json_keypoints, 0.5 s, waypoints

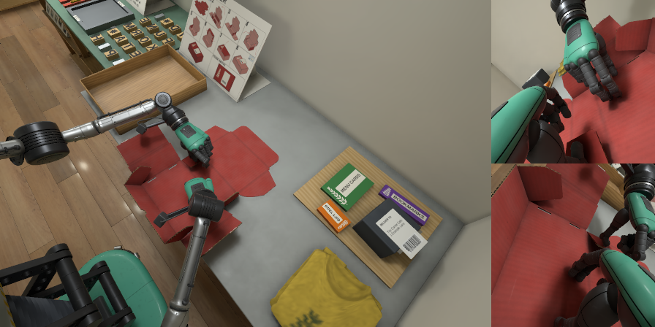R 527 -53 17, 0 1 -100, 32 95 1, 60, tips 15 8 124, 23 84 125, 6 84 125, -10 41 65, -21 39 59. L 610 40 34, 2 -41 -91, -7 91 -41, 22, tips 16 -21 106, 17 -73 108, 6 -43 74, -10 -40 66, -22 -39 60. Base. Camera 422 -355 734, 37 37 -85, 76 -65 4
{"right": {"points": [526.4, -53.6, 137.0, 513.8, -91.0, 16.7, 539.8, -14.9, 17.2], "thumb": [15.4, 8.2, 124.2], "index": [23.5, 83.6, 125.4], "middle": [6.5, 83.6, 124.7], "ring": [-9.9, 40.7, 64.8], "little": [-21.4, 39.5, 58.7]}, "left": {"points": [607.6, 89.1, 143.8, 608.6, 59.4, 25.6, 611.7, 20.8, 42.9], "thumb": [16.4, -20.6, 106.3], "index": [16.6, -72.7, 107.8], "middle": [6.2, -43.5, 74.3], "ring": [-10.0, -40.2, 66.3], "little": [-21.5, -39.1, 60.0]}, "base": [0.0, 0.0, 0.000]}

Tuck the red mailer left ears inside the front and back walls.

{"right": {"points": [525.7, -55.4, 121.7, 512.9, -91.1, 1.3, 538.1, -16.9, 2.1], "thumb": [15.1, 10.3, 123.9], "index": [23.9, 83.8, 126.1], "middle": [6.5, 83.7, 124.8], "ring": [-10.1, 40.8, 64.1], "little": [-21.1, 39.5, 58.8]}, "left": {"points": [610.5, 101.5, 193.8, 610.6, 75.7, 74.8, 613.8, 37.2, 90.4], "thumb": [16.6, -20.9, 106.4], "index": [15.9, -72.6, 108.0], "middle": [6.2, -43.5, 74.4], "little": [-21.3, -39.2, 60.1]}, "base": [0.0, 0.1, 0.000]}
